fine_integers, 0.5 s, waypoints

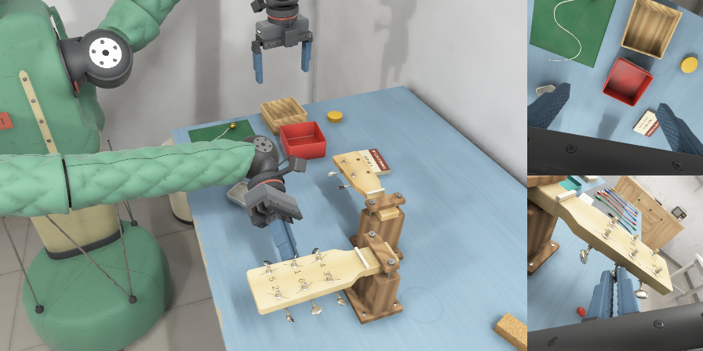R 807 401 106, 94 -16 -31, 12 -68 73, 7. L 396 604 217, 0 0 -100, 0 100 0, 110. Camera 1218 174 675, -70 31 -64, 43 90 -3
80657,40146,10589,20236,7415,13636,723,39590,60398,21729,-2,-31400,33,11000

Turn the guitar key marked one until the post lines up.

80662,40290,10552,12162,15165,6984,644,39615,60453,21664,3,-31407,20,11000
